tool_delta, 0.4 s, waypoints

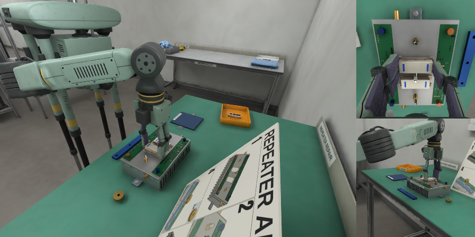R -61 328 380, 0 100 0, -87 0 49, 55. Base. Camera 410, 2 52 85, 100 -3 0

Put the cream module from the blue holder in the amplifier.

R500500510500500500491 B500500500
